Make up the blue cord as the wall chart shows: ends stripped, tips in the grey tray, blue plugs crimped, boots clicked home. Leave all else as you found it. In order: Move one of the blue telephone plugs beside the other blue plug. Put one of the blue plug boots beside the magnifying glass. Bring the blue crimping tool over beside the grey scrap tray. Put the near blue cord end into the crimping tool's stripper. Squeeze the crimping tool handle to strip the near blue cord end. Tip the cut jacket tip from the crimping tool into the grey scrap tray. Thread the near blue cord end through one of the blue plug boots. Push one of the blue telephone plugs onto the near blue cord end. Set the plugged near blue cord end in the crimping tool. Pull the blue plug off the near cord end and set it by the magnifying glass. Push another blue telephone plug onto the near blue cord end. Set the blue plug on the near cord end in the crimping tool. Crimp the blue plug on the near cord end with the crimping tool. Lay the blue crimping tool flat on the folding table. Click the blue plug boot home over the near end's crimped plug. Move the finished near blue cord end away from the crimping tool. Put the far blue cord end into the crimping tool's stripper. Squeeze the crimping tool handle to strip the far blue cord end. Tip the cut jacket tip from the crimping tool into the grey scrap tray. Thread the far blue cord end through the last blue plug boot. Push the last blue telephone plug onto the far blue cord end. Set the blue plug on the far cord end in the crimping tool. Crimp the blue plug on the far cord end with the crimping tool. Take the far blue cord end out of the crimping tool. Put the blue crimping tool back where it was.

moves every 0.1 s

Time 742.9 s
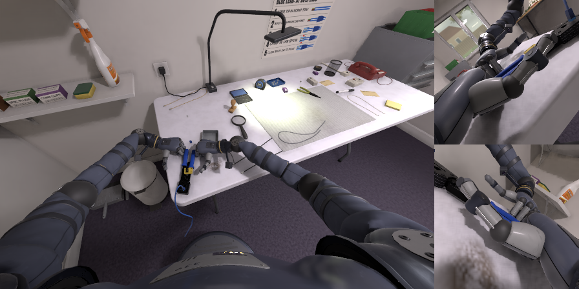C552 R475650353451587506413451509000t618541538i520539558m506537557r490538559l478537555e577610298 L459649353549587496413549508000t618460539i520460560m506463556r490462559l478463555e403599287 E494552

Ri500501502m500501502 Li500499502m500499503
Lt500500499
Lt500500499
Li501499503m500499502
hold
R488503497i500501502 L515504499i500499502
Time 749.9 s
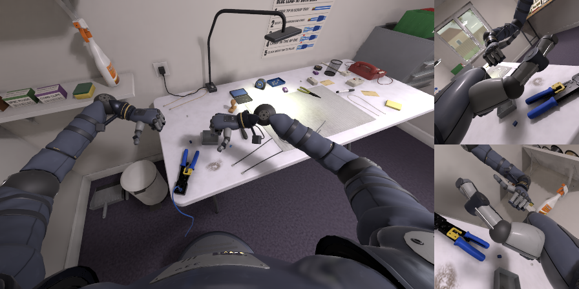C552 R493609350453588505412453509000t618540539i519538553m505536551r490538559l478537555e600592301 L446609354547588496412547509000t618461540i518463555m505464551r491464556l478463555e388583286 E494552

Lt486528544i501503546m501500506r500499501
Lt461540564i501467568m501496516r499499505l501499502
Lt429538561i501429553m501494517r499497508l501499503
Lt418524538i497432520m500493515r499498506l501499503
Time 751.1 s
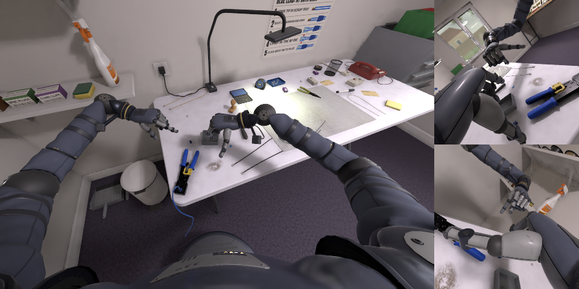C552 R493609350453588505412453509024t593503597i520548617m506537562r490538561l479538556e600592301 L446609354547588496412547509071t515512623i515396624m506457574r490460566l478461560e388583286 E494552

Rt417477538i496569522m500507515r500502506l500501503
Ri496539499
Ri497512497m500502504l501501502
Rt489499500m500501502l501501502
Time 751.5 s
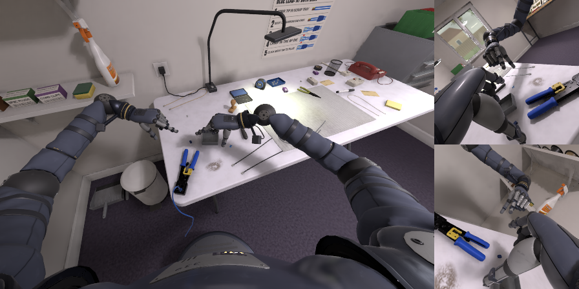C552 R493609350453588505412453509071t522488623i515605624m506543574r490540566l479539559e600592301 L446609354547588496412547509071t515512623i515396624m506457574r490460566l478461560e388583286 E494552

R500499501t492504501i499495501 L501500499501499501500t500495501i500505501
R500497504502500498500t495512501i500489501 L507498495507496503500t500489501i500512501
R500496508504499495500t498513501i500487501 L513495490512492506500t500488501i500512501
R500495509505499494500t499512500i500488500 L516494487514490507500t500487500i500508499
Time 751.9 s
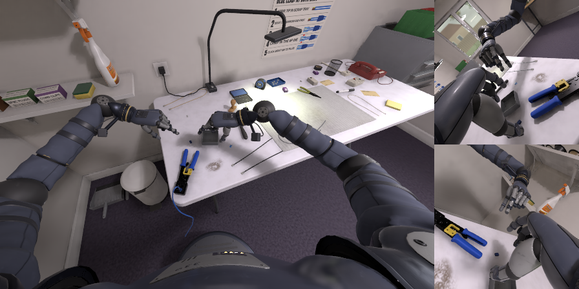C552 R493608352457590508410457506052t515500625i515592625m506544574r490540566l479539560e599590303 L450608352540591510409540507053t515500624i515409626m506457574r490460566l478461560e384584281 E494552

R500495509505499495500t500510500i500488500 L517494487515491507500t500488500i500509499
R501495509504499495500t500512500i500488500 L517494488515491506500t500488500i500510500
R501495509504499495500t500512500i500488500 L517494489515491506500t500488500i500512500
R501495509505500495500t500510500i500488500e498489508 L516495488515491507500t500489500i500512500
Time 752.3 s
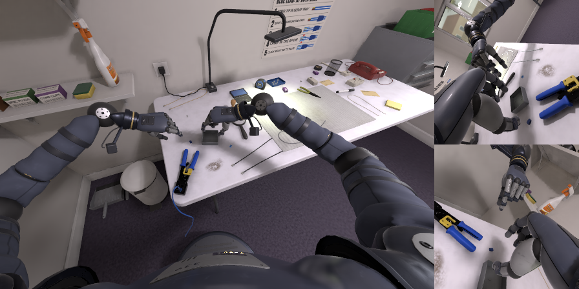C552 R494606356464592513407463502030t515514625i515576625m506544574r490540566l479539560e597587307 L457605348528589535404529501031t515485624i515422625m506457574r490460566l479461560e377582271 E494552

R500496509505500494500t500509500i500489500 L516495488515491507500t500491500i500512500
R500495509505499494500t500509500i500495500 L517495488514491506500t500491500i500505500
R500495508504499495500t500499500i500498500 L517496488514491506500t500498500i500505500
R501496509504499495500t500505499i500492499m500500499r500500498l500500499 L517496489515491507500t500497500
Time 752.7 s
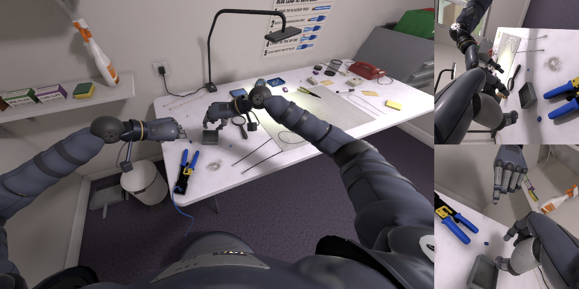C552 R494604360472594520404471499020t515521625i515569626m506544574r490540566l479539560e595583310 L463603344512581557402520493018t515477625i515431626m506457574r490460566l479461560e374580267 E494552

R501495509505499495500t500504500i500498500m500500499r500500499l500499500 L518496489515491507500i500503499
R500495509505499495500t500506499i500496499l501500500 L518496489515491507500t501491498i501509498m500500498r500500498l500500498
R500495509505499495500t501511498i501492498m500500498r500501498l501500498 L517496490515490507500t500497499i500504499m500500499r500500499l501500500
R500496509505500494500t500501500i500502500m500500501r500500501l501500500 L516496490515490507500t501492498i501508498m500500498r500500498l501500499
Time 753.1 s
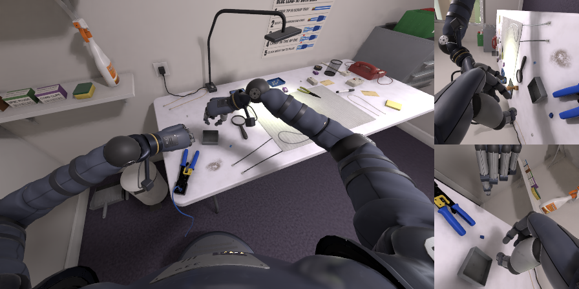C552 R495602365479594526402479496006t516530623i516560624m506544572r490540564l479539558e593579313 L471601340495567574402512483009t516471623i516437624m506457573r490460565l479461559e378588268 E494552

R501496509504500494500l500500501 L516496490515491507500t499503501i499495501m500500501r500500501l500500501
R501496509504499495500 L517496491515491507500
R500495509505499495500 L517496491516490508500l500500501
R500496509505499495500 L517496490516490508500
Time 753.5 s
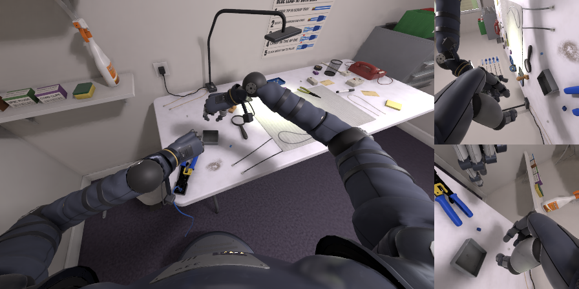C552 R495600369486594533401487494013t515527624i516566625m506544574r490540566l479539560e590576316 L477598336478547585404507472014t515473624i515433625m506457574r490460566l479461560e391602271 E494552

R500496508504499495500 L515496491514491507500
R500497504 L509497495508495504500
R500498502501500499500
hold
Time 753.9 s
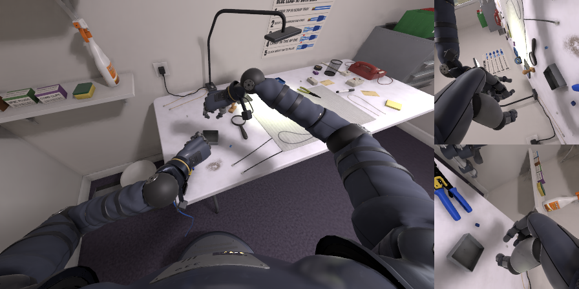C552 R495599371489593535401491493013t515527624i516566625m506544574r490540566l479539560e589574317 L480597334471538588406505466014t515474624i515433625m506457574r490460566l479461560e400609272 E494552

hold
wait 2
B500500501
B500500505
B500500512
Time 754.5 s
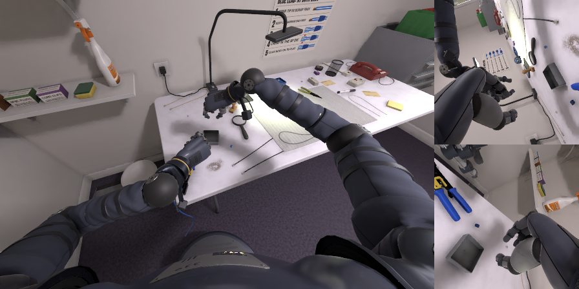C552 R495599371489593535401491493013t515527624i516566625m506544574r490540566l479539560e589574317 L480597334471538588406505466014t515474624i515433625m506457574r490460566l479461560e400609272 E494552

B500500518
B500500524
R499500499 L499500500500499500500 B500500530
B500500535
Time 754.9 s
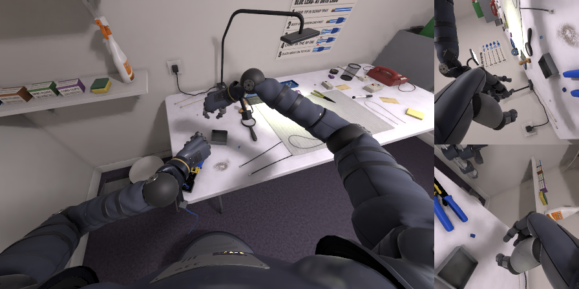C552 R495599371489593535401491493013t515527624i516566625m506544574r490540566l479539560e590574316 L480597334470538588406505466014t515474624i515433625m506457574r490460566l479461560e400609273 E494552

R499500500 B500500540
B500500545
L499500499 B500500550
B500500555
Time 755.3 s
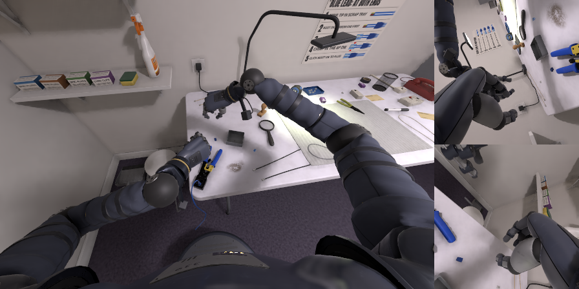C552 R495599371489593535401491493013t515527624i516566625m506544574r490540566l479539560e590574315 L480597334470538588406505465014t515474624i515433625m506457574r490460566l479461560e401609274 E494552

B500500559
R499500500 B500500563
B500500567
B500500571
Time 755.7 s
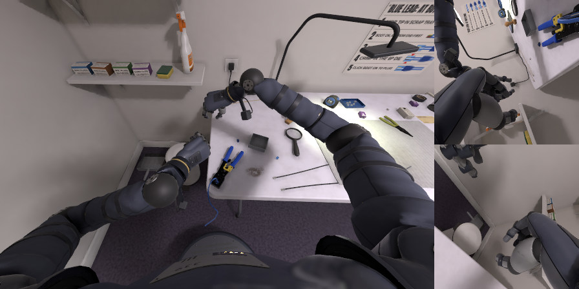C552 R495599371489593535401491493013t515527624i516566625m506544574r490540566l479539560e591574315 L480597334470538588406505465014t515474624i515433625m506457574r490460566l479461560e401609274 E494552

B500500574
B500500576
B500500579
B500500581
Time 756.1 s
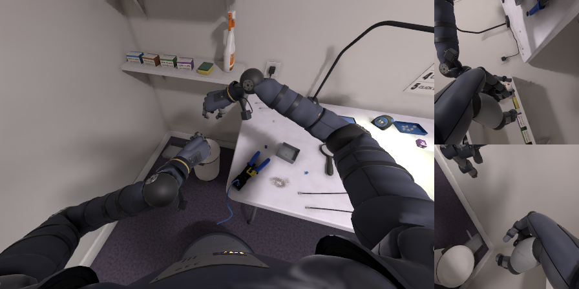C552 R495599371489593535401491493013t515527624i516566625m506544574r490540566l479539560e591574314 L480597334470538588406505466014t515474624i515433625m506457574r490460566l479461560e401609275 E494552

R499499499 B500500583
L499500500 B500500584
B500500585
B500500586
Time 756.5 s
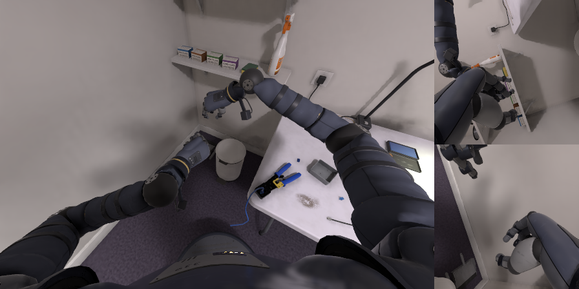C552 R495599371489593535401491493013t515527624i516566625m506544574r490540566l479539560e591574314 L479597334470538588406505466014t515474624i515433625m506457574r490460566l479461560e401609275 E494552

B500500586
B500500585
B500500584
B500500584
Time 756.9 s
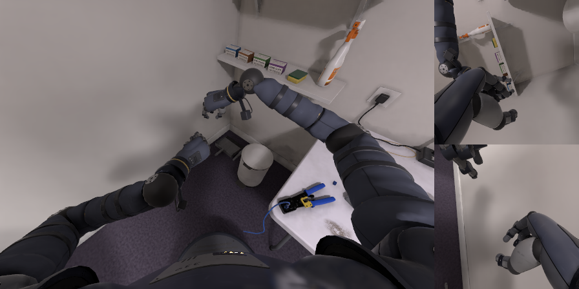C552 R495599371489593535401491493013t515527624i516566625m506544574r490540566l479539560e591574314 L479597334470538588406505466014t515474624i515433625m506457574r490460566l479461560e401609275 E494552

B500500582
B500500580
B500500578
B500500575
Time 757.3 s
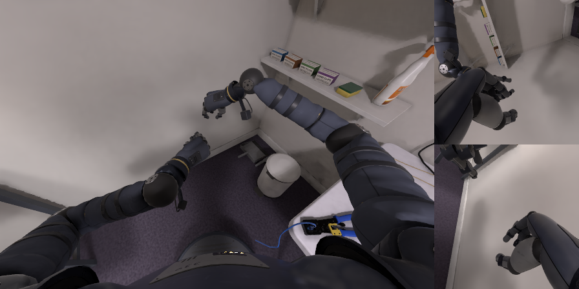C552 R495599371489593535401491493013t515527624i516566625m506544574r490540566l479539560e591574315 L479597334470538588406505466014t515474624i515433625m506457574r490460566l479461560e401609274 E494552

B500500571
R501500500 B500500568
B500500565
B500500561
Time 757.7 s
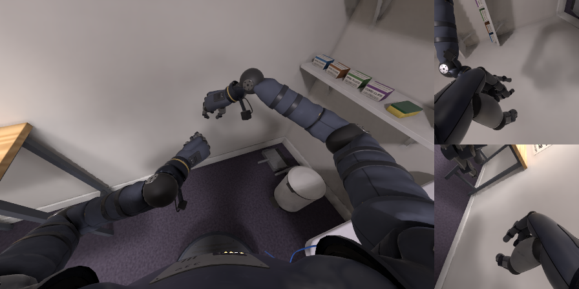C552 R495599371489593535401491493013t515527624i516566625m506544574r490540566l479539560e590574315 L479597334470538588406505466014t515474624i515433625m506457574r490460566l479461560e401609274 E494552

B500500556
L501499500 B500500551
B500500546
L501500500 B500500541
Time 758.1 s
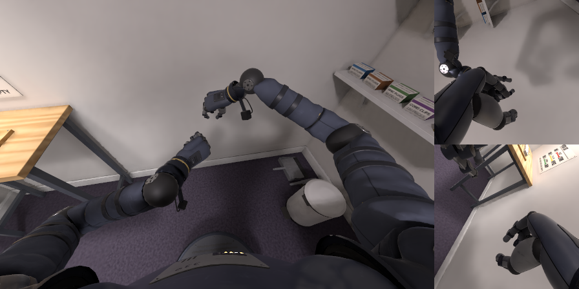C552 R495599371489593535401491493013t515527624i516566625m506544574r490540566l479539560e590574316 L480597334470538588406505466014t515474624i515433625m506457574r490460566l479461560e401609273 E494552

R501500500 B500500536
B500500531
B500500525
B500500519
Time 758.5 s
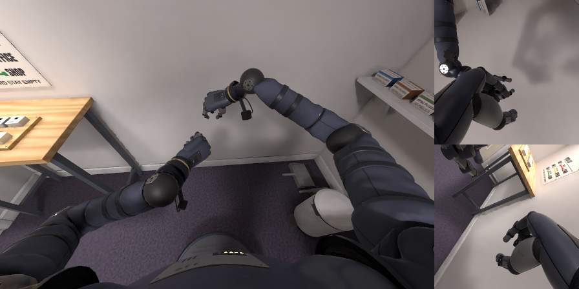C552 R495599371489593535401491493013t515527624i516566625m506544574r490540566l479539560e589574317 L480597334470538588406505466014t515474624i515433625m506457574r490460566l479461560e400609273 E494552

R501500499 B500500513
R502500499 L501500500 B500500508
B498500503
B492500500
